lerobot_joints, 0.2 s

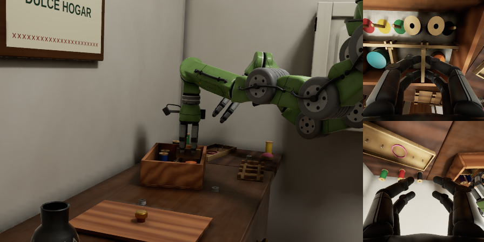R joints 31 -5 62 79 153 137 8, 552 -367 171, 56 12 -82, -22 98 0, 38, tips 19 -26 147, 18 27 147, -18 27 146, -18 -27 147. L joints -32 46 37 18 136 126 -90, 593 -119 82, 0 0 -100, 22 -98 0, 3, tips 18 9 146, 18 -10 146, -18 -10 146, -18 9 146. Torso joints 832. Base. Camera 213 1164 359, 30 -94 -14, -95 -31 5
{"right_j1.pos": 31.2, "right_j2.pos": -5.2, "right_j3.pos": 61.9, "right_j4.pos": 79.4, "right_j5.pos": 152.8, "right_j6.pos": 136.9, "right_j7.pos": 8.1, "right_grip.pos": 30, "right_thumb_x.pos": 18.8, "right_thumb_y.pos": -26.3, "right_thumb_z.pos": 146.7, "right_index_x.pos": 18.4, "right_index_y.pos": 27.4, "right_index_z.pos": 146.6, "right_middle_x.pos": -18.4, "right_middle_y.pos": 27.1, "right_middle_z.pos": 146.4, "right_ring_x.pos": -18.4, "right_ring_y.pos": -27.1, "right_ring_z.pos": 146.6, "left_j1.pos": -31.6, "left_j2.pos": 46.2, "left_j3.pos": 37.1, "left_j4.pos": 17.6, "left_j5.pos": 135.8, "left_j6.pos": 125.7, "left_j7.pos": -90.0, "left_grip.pos": 2, "left_thumb_x.pos": 18.4, "left_thumb_y.pos": 8.6, "left_thumb_z.pos": 145.9, "left_index_x.pos": 18.4, "left_index_y.pos": -10.1, "left_index_z.pos": 145.7, "left_middle_x.pos": -18.4, "left_middle_y.pos": -10.1, "left_middle_z.pos": 145.8, "left_ring_x.pos": -18.4, "left_ring_y.pos": 8.6, "left_ring_z.pos": 146.2, "t1.pos": 831.5, "forward.pos": 0.0, "left.pos": 0.0, "turn_left.pos": 0.0}

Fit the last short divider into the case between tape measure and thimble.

{"right_j1.pos": 31.2, "right_j2.pos": -5.3, "right_j3.pos": 62.0, "right_j4.pos": 79.4, "right_j5.pos": 152.8, "right_j6.pos": 136.9, "right_j7.pos": 8.0, "right_grip.pos": 30, "right_thumb_x.pos": 18.8, "right_thumb_y.pos": -26.5, "right_thumb_z.pos": 146.8, "right_index_x.pos": 18.4, "right_index_y.pos": 27.3, "right_index_z.pos": 146.6, "right_middle_x.pos": -18.4, "right_middle_y.pos": 26.8, "right_middle_z.pos": 146.3, "right_ring_x.pos": -18.4, "right_ring_y.pos": -26.6, "right_ring_z.pos": 146.6, "left_j1.pos": -31.8, "left_j2.pos": 45.3, "left_j3.pos": 37.9, "left_j4.pos": 17.9, "left_j5.pos": 135.6, "left_j6.pos": 126.0, "left_j7.pos": -89.9, "left_grip.pos": 0, "left_thumb_x.pos": 18.4, "left_thumb_y.pos": -1.7, "left_thumb_z.pos": 140.8, "left_index_x.pos": 18.4, "left_index_y.pos": 4.2, "left_index_z.pos": 139.1, "left_middle_x.pos": -18.4, "left_middle_y.pos": 4.4, "left_middle_z.pos": 139.0, "left_ring_x.pos": -18.4, "left_ring_y.pos": -6.8, "left_ring_z.pos": 138.7, "t1.pos": 831.5, "forward.pos": 0.0, "left.pos": 0.1, "turn_left.pos": 0.0}
